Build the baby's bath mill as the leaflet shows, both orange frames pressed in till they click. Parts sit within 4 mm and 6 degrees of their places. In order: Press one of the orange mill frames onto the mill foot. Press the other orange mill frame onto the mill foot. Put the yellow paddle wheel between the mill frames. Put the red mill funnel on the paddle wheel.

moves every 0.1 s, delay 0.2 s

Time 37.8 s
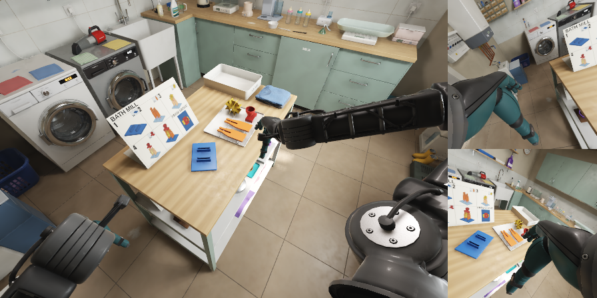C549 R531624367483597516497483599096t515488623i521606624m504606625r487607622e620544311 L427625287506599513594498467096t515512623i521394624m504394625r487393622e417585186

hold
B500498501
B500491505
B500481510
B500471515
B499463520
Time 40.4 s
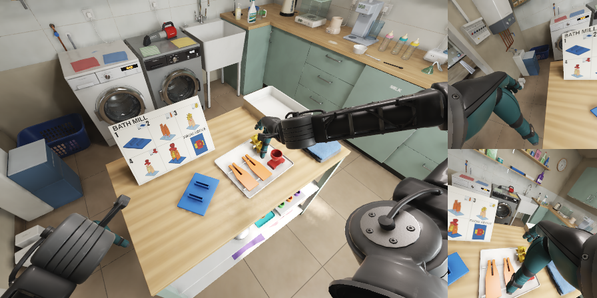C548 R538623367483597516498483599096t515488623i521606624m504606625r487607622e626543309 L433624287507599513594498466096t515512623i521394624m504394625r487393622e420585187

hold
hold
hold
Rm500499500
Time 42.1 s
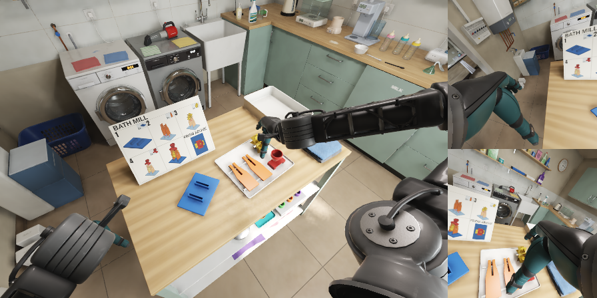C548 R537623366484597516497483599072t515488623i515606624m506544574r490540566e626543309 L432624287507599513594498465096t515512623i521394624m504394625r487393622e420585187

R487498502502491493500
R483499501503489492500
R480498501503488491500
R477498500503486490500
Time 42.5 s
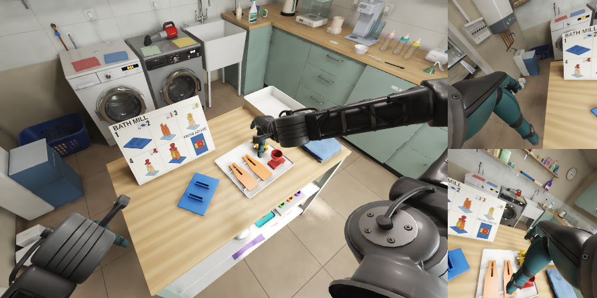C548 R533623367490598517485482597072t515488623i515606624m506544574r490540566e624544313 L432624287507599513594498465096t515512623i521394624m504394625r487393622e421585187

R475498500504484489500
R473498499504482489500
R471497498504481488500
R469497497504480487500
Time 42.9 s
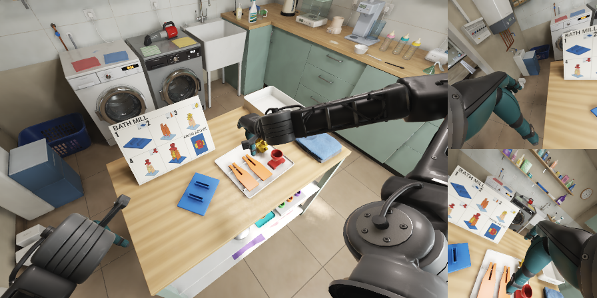C548 R524622367501598521462481591072t515488623i515606624m506544574r490540566e619547320 L432624287507599513594498465096t515512623i521394624m504394625r487393622e421585187

R468496497505480487500
R467496496505479488500e481520520
R467496495505478488500e479523519
R468496494505478488500e479528518
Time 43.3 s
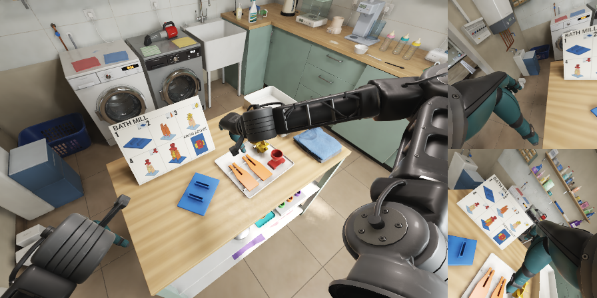C548 R511620367512595529435486575072t515488623i515606624m506544574r490540566e611555329 L432624287507599513594498465096t515512623i521394624m504394625r487393622e421585187

R469495494505478488500e480531515
R472495495504478489500
R475496497504478489500
R477495498504478490500e482537507
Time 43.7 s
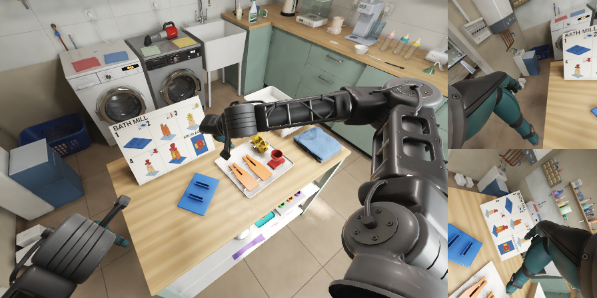C548 R498619365518590539413495550072t515488623i515606624m506544574r490540566e603566337 L432624287507599513594498465096t515512623i521394624m504394625r487393622e421585187

R481497500503479491500e483540504
R486499502502479491500e486542500
R490499505502480492500e487542497
R494501508501481493500e488541494
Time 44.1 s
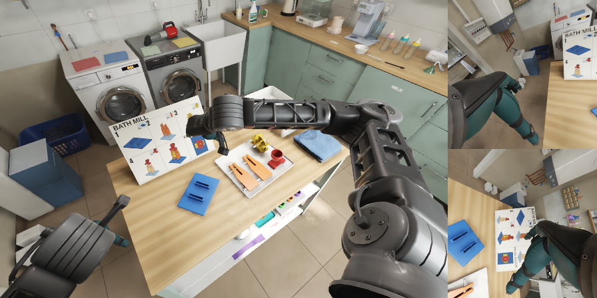C548 R489617364516586548402507521072t515488623i515606624m506544574r490540566e595582340 L432624287507599513594498465096t515512623i521394624m504394625r487393622e421585187

R499504510500481494500e490542491
R504506512500482496500e492541487
R508509514499483497500e494540484
R513511516498483499500e495537482
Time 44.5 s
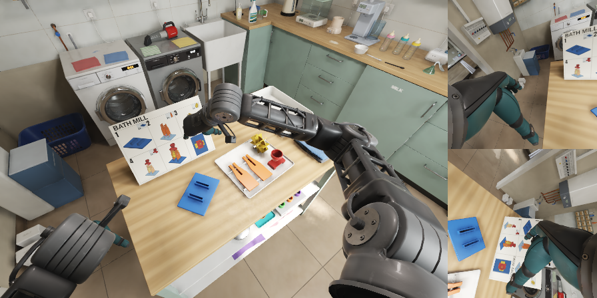C548 R487617368510584553402516493072t515488623i515606624m506544574r490540566e590599338 L432624287507599513594498465096t515512623i521394624m504394625r487393622e421585187

R516513517498484500500e496536480
R521517516498486501500e498534478
R524519515499487502500e499531476
R527522515499487503500e501528475
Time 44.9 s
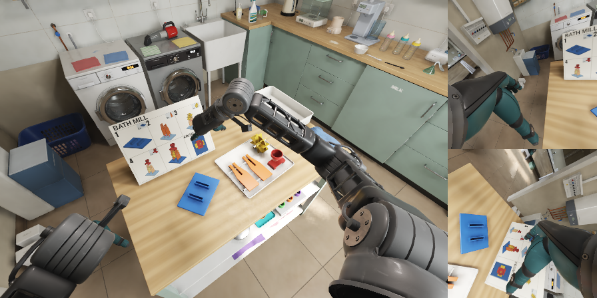C548 R491621374500586551405517472072t515488623i515606624m506544574r490540566e588615330 L432624287507599513594498465096t515512623i521394624m504394625r487393622e421585187

R528524513499488504500e501526475
R529526512499490504500e502523476
R530526509500492504500e503521476
R531526507500493504500e503518476
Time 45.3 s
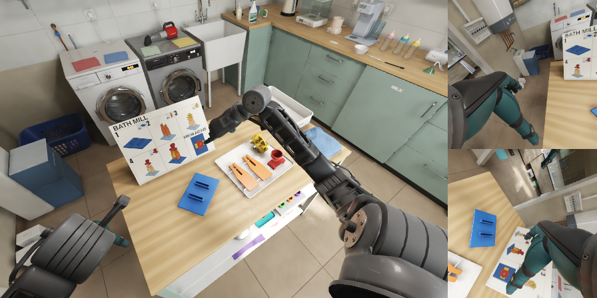C548 R503632380484586548412510453072t515488623i515606624m506544574r490540566e588627320 L432624287507599513594498465096t515512623i521394624m504394625r487393622e421585187

R530525505500494505500e503516477
R528523503501495504500e503513478
R526522502501496504500e503511480
R524519500501496503500e503509483
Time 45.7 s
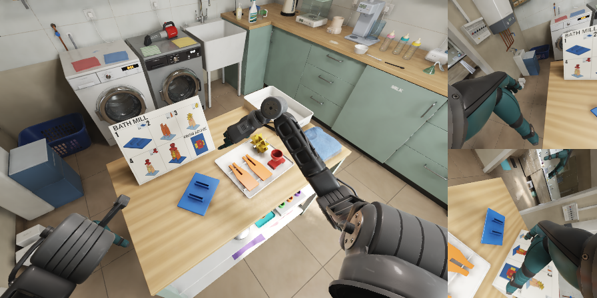C548 R515642383474585546417504444072t515488623i515606624m506544574r490540566e589635310 L432624287507599513594498465096t515512623i521394624m504394625r487393622e420585187

R521517500501497503500e503508486
R517513499501498502500e502506488
R513510499501499502500
R509506500
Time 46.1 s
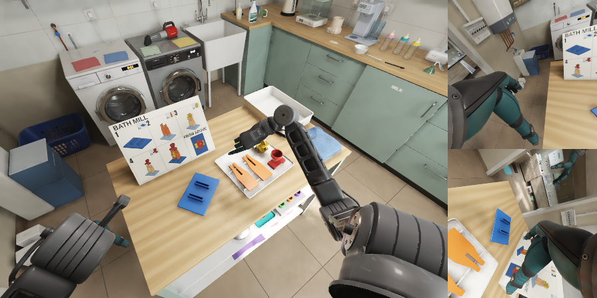C548 R524649383468583545420501440072t515488623i515606624m506544574r490540566e590639302 L432624287507599513594498465096t515512623i521394624m504394625r487393622e420585187

R505504500
R502501500500500500500
hold
hold
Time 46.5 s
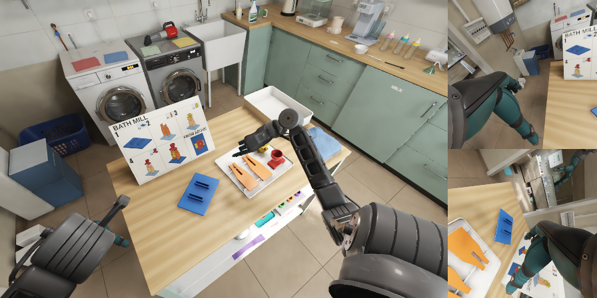C548 R528652382466582546420500440072t515488623i515606624m506544574r490540566e591640300 L432624287507599513594498465096t515512623i521394624m504394625r487393622e420585187

R500505500t500508502i500493502
R499510500t500512501i500489501
R499520499t500508501i500492501
R500528500t500504500i500495500
R500539499t500503501i500496501
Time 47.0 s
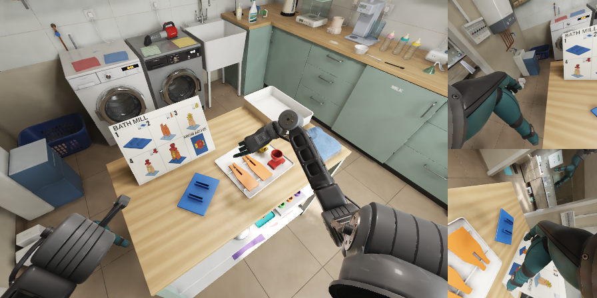C548 R528654382465582546420500440061t515495625i515598626m506544574r490540566e591641299 L432624287507599513594498465096t515512623i521394624m504394625r487393622e421585187

R500546499t500513501i500486501m500500498r500500498
R500548499t500504500i500496500m500499500r499500500e492507490
R500545500t500513500i500487500m500500498r500500498
R499537500t500494499i500508499m500500501r500500501
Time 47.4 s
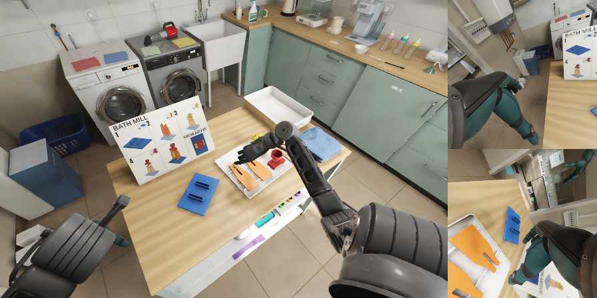C548 R528669382465582546420500439050t515502625i515590626m506544574r490540566e590643295 L432624287507599513594498465096t515512623i521394624m504394625r487393622e421585187

R500529500
R500519500
R500511500
R500505500
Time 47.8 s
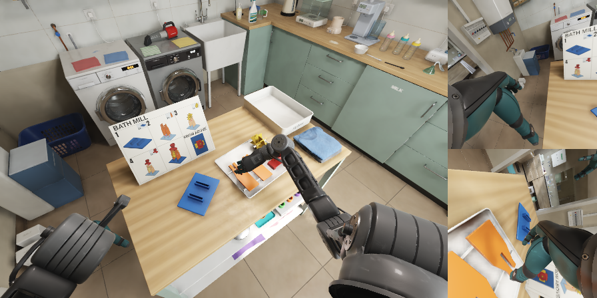C548 R527686382465582546420500439048t515504625i515590626m506544574r490540566e587645293 L432624287507599513594498465096t515512623i521394624m504394625r487393622e421585187

hold
hold
hold
R500502501t500505500i500494500
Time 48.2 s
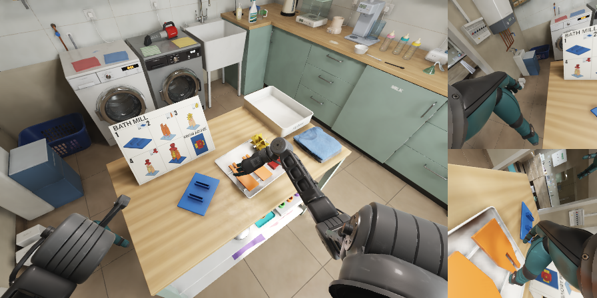C548 R527689382465582546420500439053t515500624i515593625m506544574r490540566e586645293 L432624287507599513594498465096t515512623i521394624m504394625r487393622e421585187

R499506502
R496511503i500495500
R495514504t500504500i500495500
R495517505t500504500i500495500
R495517506t500504500i500495500
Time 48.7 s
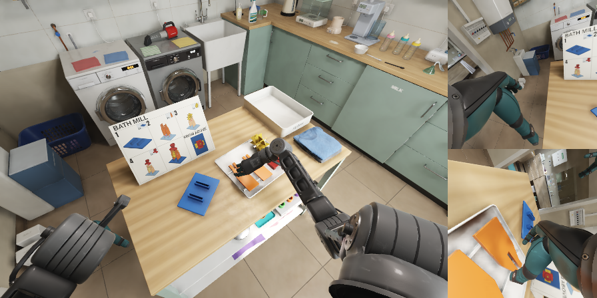C548 R527690383465582546420500439046t515505624i516588625m506544574r490540566e586645293 L432624287507599513594498465096t515512623i521394624m504394625r487393622e421585187

R496516505t500504500i500495500
R497512503t500504500i500495500
R498509502t500504500i500495500
R499506501t500504500i500495500
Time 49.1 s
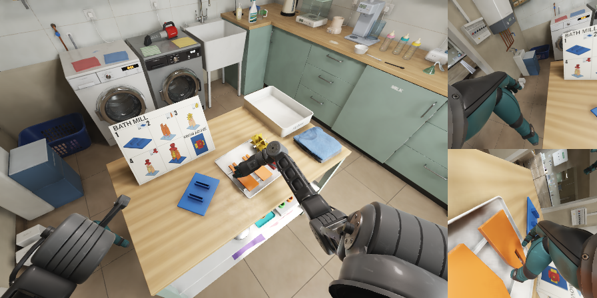C548 R525698385465582546420500439038t515509624i516581625m506544574r490540566e583645296 L432624287507599513594498465096t515512623i521394624m504394625r487393622e421585187

R499503501499500500500t500504500i500499500
Rt501500500i500499500
Rt501504500i500494500m500500499r500500499
R500502499500500500500t501504500m500500497r500500497
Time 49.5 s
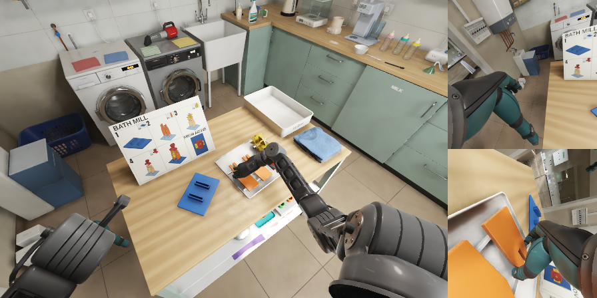C548 R524700386465582546420500439033t515512624i515578625m506544574r490540566e581645297 L432624287507599513594498465096t515512623i521394624m504394625r487393622e421585187

Rt502506500i501493500
Rt502507499i501493499m500500497r500500497
Rm500500497r500500497
R500499499
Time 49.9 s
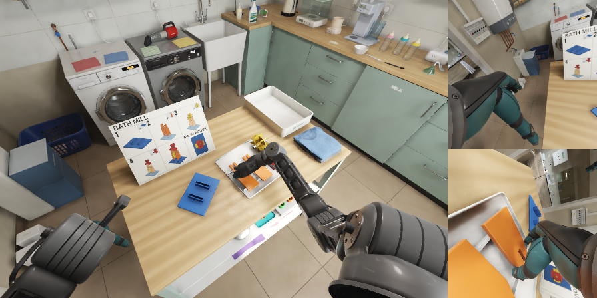C548 R524700386465582546420500439032t514513624i515577626m506544571r490540563e581645297 L432624287507599513594498465096t515512623i521394624m504394625r487393622e421585187

R500496499499500499500t501507500m500500497r500501498
R501490499498500498500
R501483499497500498500
R503476497495500497500
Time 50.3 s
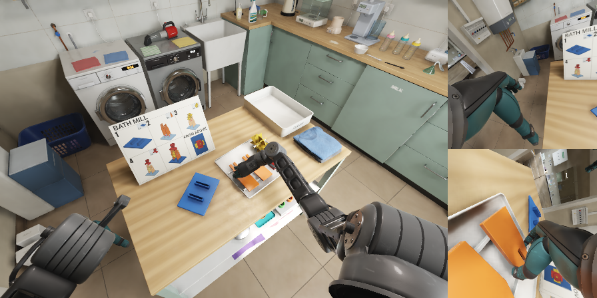C548 R524700386466582545420500439032t515513624i515576625m506544568r490540560e582645297 L432624287507599513594498465096t515512623i521394624m504394625r487393622e421585187

R505470494494500495500
R509465490493500494500e510497501
R511463485492500494500
R510462482492500495500
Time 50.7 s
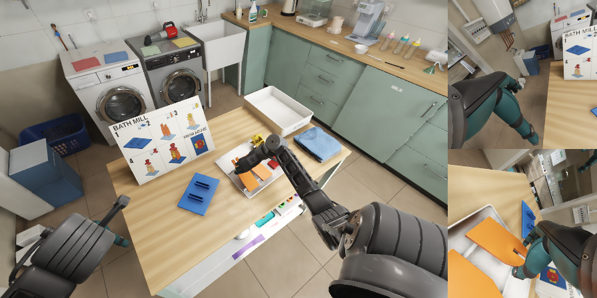C548 R526691384470587540420500440031t515513624i515576625m506544567r490541560e585643298 L432624287507599513594498465096t515512623i521394624m504394625r487393622e421585187

R506461483494500496500
R492462487497501498500
R479465490499502499500
R474474491501507501500
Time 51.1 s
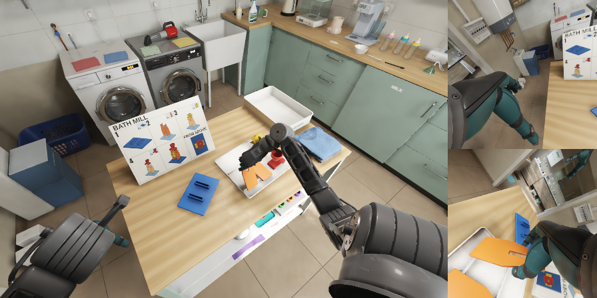C548 R529673376477592531420500440031t515514625i515576625m506544567r490541560e590642298 L432624287507599513594498465096t515512623i521394624m504394625r487393622e420585187

R478484490502511502500
R483492487502515502500
R485494487503516502500
R486496487504517502500
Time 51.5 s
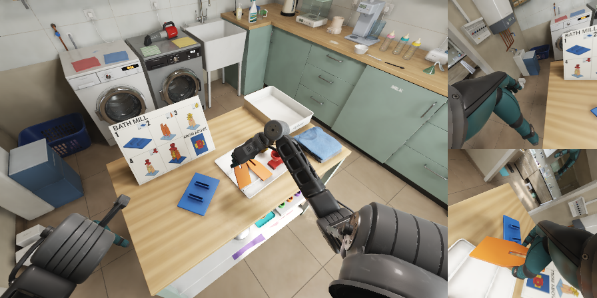C548 R520663372480592535414500450031t515514625i515576625m506544567r490541560e588643296 L432624287507599513594498465096t515512623i521394624m504394625r487393622e421585187

R486498487504518502500e490512468
R487500487504519503500
R487500488504519503500e495507470
R486500488504518502500t499506499r500501499e503503477
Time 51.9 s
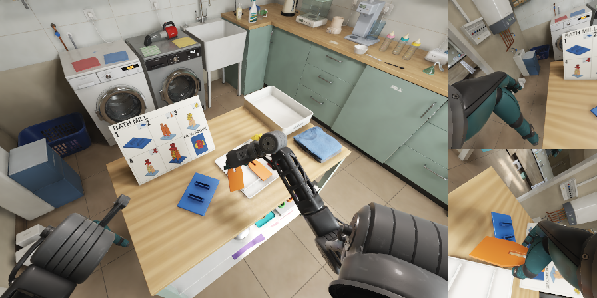C548 R514662367488589544404500473031t515514625i515576625m506544567r490541560e585648285 L432624287507599513594498465096t515512623i521394624m504394625r487393622e420585187

R485500490504518502500e504501482
R482501492504518502500e500502486
R480501494504517502500e494503489
R476501498504516502500e488504495
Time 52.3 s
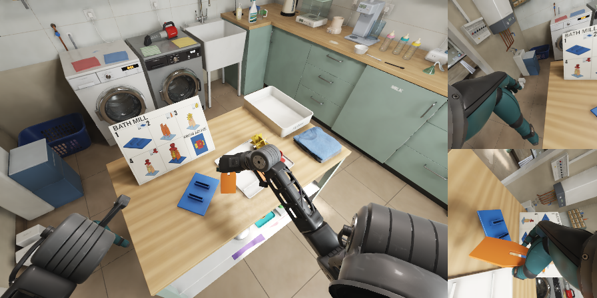C548 R509662363498586551400497500031t514514624i515576625m506544567r490542559e584650275 L432624287507599513594498465096t515512623i521394624m504394625r487393622e421585187

R472501502504516502500e483503502
R466502509503514502500e482502516
R461502514503512502500e482499530
R464503516503510501500e481498531
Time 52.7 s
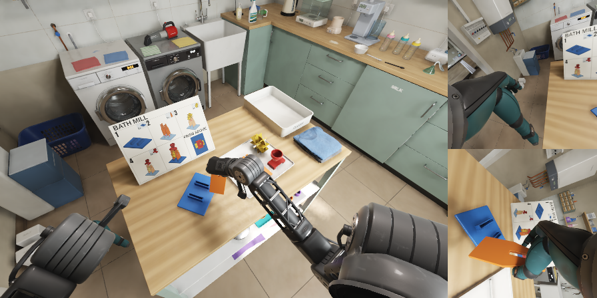C548 R499663363508583554403494523031t514514624i515576625m506544567r490542559e580651272 L432624287507599513594498465096t515512623i521394624m504394625r487393622e420585187

R470502514502508501500e477499520
R480502509501505501500e482499512
R487501505e491499509
R495501503500501500500e497499506
